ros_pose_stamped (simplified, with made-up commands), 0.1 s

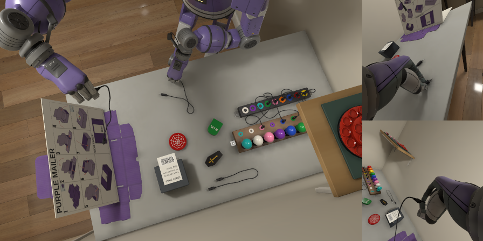R 630 -85 519, 14 35 -93, 25 89 37, 0, tips 18 36 107, 19 55 108, 6 45 63, -10 44 56. L 311 -4 16, 0 0 -100, -100 3 0, 0, tips 16 -39 124, 16 -57 125, 7 -44 68, -10 -41 60. Base. Camera 746 213 1181, -22 -9 -97, -40 92 1
right_pose: {position: {x: 0.6304, y: -0.0854, z: 0.5193}, orientation: {x: 0.137, y: 0.972, z: 0.186, w: 0.046}}
right_gripper: {position: 0.0000}
right_thumb: {thumb_x: 0.0180, thumb_y: 0.0355, thumb_z: 0.1069}
right_index: {index_x: 0.0187, index_y: 0.0554, index_z: 0.1081}
right_middle: {middle_x: 0.0062, middle_y: 0.0448, middle_z: 0.0631}
right_ring: {ring_x: -0.0099, ring_y: 0.0436, ring_z: 0.0559}
left_pose: {position: {x: 0.3108, y: -0.0036, z: 0.0165}, orientation: {x: 0.697, y: -0.717, z: 0.000, w: 0.003}}
left_gripper: {position: 0.0000}
left_thumb: {thumb_x: 0.0158, thumb_y: -0.0385, thumb_z: 0.1241}
left_index: {index_x: 0.0163, index_y: -0.0570, index_z: 0.1252}
left_middle: {middle_x: 0.0065, middle_y: -0.0441, middle_z: 0.0678}
left_ring: {ring_x: -0.0099, ring_y: -0.0413, ring_z: 0.0599}
base: {forward: 0.0000, left: 0.0000, turn_left: 0.000}

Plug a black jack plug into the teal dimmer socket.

right_pose: {position: {x: 0.6308, y: -0.0859, z: 0.5299}, orientation: {x: 0.137, y: 0.970, z: 0.194, w: 0.048}}
right_thumb: {thumb_x: 0.0189, thumb_y: 0.0455, thumb_z: 0.1018}
right_index: {index_x: 0.0205, index_y: 0.0455, index_z: 0.1021}
right_ring: {ring_x: -0.0099, ring_y: 0.0436, ring_z: 0.0558}
left_pose: {position: {x: 0.3107, y: -0.0038, z: 0.0157}, orientation: {x: 0.697, y: -0.717, z: 0.000, w: 0.003}}
left_thumb: {thumb_x: 0.0174, thumb_y: -0.0437, thumb_z: 0.1227}
left_index: {index_x: 0.0171, index_y: -0.0513, index_z: 0.1233}
left_middle: {middle_x: 0.0065, middle_y: -0.0440, middle_z: 0.0676}
left_ring: {ring_x: -0.0099, ring_y: -0.0413, ring_z: 0.0598}
base: {forward: 0.0000, left: -0.0001, turn_left: 0.000}
